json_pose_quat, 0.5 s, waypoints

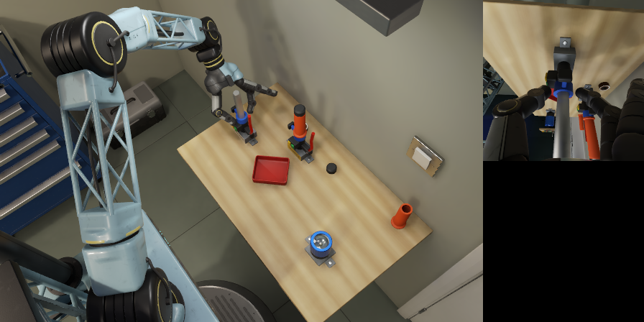R 581 389 963, -1 -50 -87, 100 -2 1, 45, tips 0 -35 176, 30 120 161, 0 33 178, -30 121 160. Camera 238 -302 2019, 20 45 -87, 79 -60 -13
{"arm": {"position": [0.581, 0.389, 0.963], "rotation": [0.182, 0.691, 0.675, -0.181], "gripper": 0.045, "thumb": [0.000, -0.035, 0.176], "index": [0.030, 0.120, 0.161], "middle": [0.000, 0.033, 0.178], "ring": [-0.030, 0.121, 0.160]}}

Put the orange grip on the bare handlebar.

{"arm": {"position": [0.581, 0.408, 0.999], "rotation": [0.175, 0.680, 0.690, -0.177], "index": [0.030, 0.126, 0.157], "ring": [-0.030, 0.123, 0.158]}}
